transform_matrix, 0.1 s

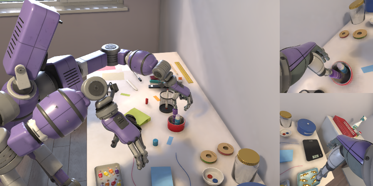R 603 13 313, 0 0 -100, 100 0 0, 96, tips 15 -12 123, 21 106 124, 4 106 125, -13 107 122. L 495 568 115, 1 -1 -100, -87 -50 0, 32, tips 15 -22 126, 24 -68 125, 6 -69 125, -10 -40 66. Camera 988 -462 913, -49 68 -54, 81 59 0
right matrix: -0.001 1.000 0.001 0.603 1.000 0.001 0.000 0.013 0.000 0.001 -1.000 0.313; gripper: 0.096; thumb: 0.015 -0.012 0.123; index: 0.021 0.106 0.124; middle: 0.004 0.106 0.125; ring: -0.013 0.107 0.122
left matrix: 0.501 -0.865 0.005 0.495 -0.865 -0.501 -0.008 0.568 0.010 0.000 -1.000 0.115; gripper: 0.032; thumb: 0.015 -0.022 0.126; index: 0.024 -0.068 0.125; middle: 0.006 -0.069 0.125; ring: -0.010 -0.040 0.066

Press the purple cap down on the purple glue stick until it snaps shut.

right matrix: -0.001 1.000 0.000 0.604 1.000 0.001 -0.001 0.014 -0.001 0.000 -1.000 0.313
left matrix: 0.502 -0.865 0.010 0.496 -0.865 -0.502 0.001 0.569 0.004 -0.009 -1.000 0.121; gripper: 0.037; thumb: 0.013 -0.017 0.126; ring: -0.010 -0.041 0.065
